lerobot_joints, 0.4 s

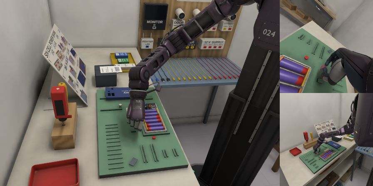R joints 5 43 -18 87 66 -51 -41, 434 -260 59, -1 0 -100, 74 67 0, 2, tips 15 28 90, 15 47 92, 6 37 55, -8 33 50, -18 33 45. Torso joints 870. Base. Camera 871 126 603, -62 -56 -55, -70 71 7
{"j1.pos": 5.4, "j2.pos": 42.6, "j3.pos": -18.4, "j4.pos": 86.9, "j5.pos": 66.3, "j6.pos": -50.5, "j7.pos": -41.1, "grip.pos": 2, "thumb_x.pos": 14.8, "thumb_y.pos": 27.6, "thumb_z.pos": 90.4, "index_x.pos": 15.4, "index_y.pos": 47.0, "index_z.pos": 91.9, "middle_x.pos": 5.5, "middle_y.pos": 36.7, "middle_z.pos": 55.0, "ring_x.pos": -7.9, "ring_y.pos": 33.2, "ring_z.pos": 50.1, "little_x.pos": -17.8, "little_y.pos": 33.2, "little_z.pos": 45.2, "t1.pos": 870.5, "forward.pos": 0.0, "left.pos": 0.0, "turn_left.pos": 0.0}

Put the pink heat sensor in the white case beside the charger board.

{"j1.pos": -12.0, "j2.pos": 52.0, "j3.pos": -9.5, "j4.pos": 96.3, "j5.pos": 78.3, "j6.pos": -47.5, "j7.pos": -51.6, "grip.pos": 0, "thumb_x.pos": 15.5, "thumb_y.pos": 32.2, "thumb_z.pos": 88.4, "index_x.pos": 16.4, "index_y.pos": 42.0, "index_z.pos": 89.9, "middle_x.pos": 5.5, "middle_y.pos": 37.7, "middle_z.pos": 54.3, "ring_x.pos": -8.0, "ring_y.pos": 33.7, "ring_z.pos": 49.6, "little_x.pos": -17.6, "little_y.pos": 33.6, "little_z.pos": 44.7, "t1.pos": 870.8, "forward.pos": 0.0, "left.pos": -0.1, "turn_left.pos": 0.0}
